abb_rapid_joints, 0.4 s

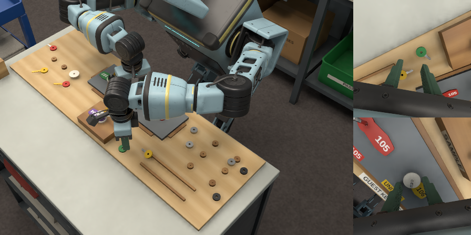R joints 133 15 -88 109 -78 91 26, 408 0 54, 0 0 -100, 93 -38 0, 42. L joints 142 27 -103 80 -71 90 12, 583 154 84, -1 0 -100, -63 -78 1, 37. Torso joints 334. Base. Camera 1026 804 1097, -46 -45 -76, -70 72 0
T_ROB_R: MoveAbsJ [133.3,14.9,-88.2,108.5,-78.2,91.0,26.2], vmax, fine, tool0;
T_ROB_R: g_MoveTo 42.2;
T_ROB_L: MoveAbsJ [142.0,26.9,-103.0,80.2,-71.5,89.7,12.5], vmax, fine, tool0;
T_ROB_L: g_MoveTo 37.5;
Set_torso [333.7];
Set_base [0.0,0.0,0.0];

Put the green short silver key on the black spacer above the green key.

T_ROB_R: MoveAbsJ [133.6,25.4,-85.5,110.5,-76.8,95.1,9.0], vmax, fine, tool0;
T_ROB_L: MoveAbsJ [141.4,24.1,-106.7,80.8,-70.7,84.8,48.0], vmax, fine, tool0;
Set_torso [334.7];
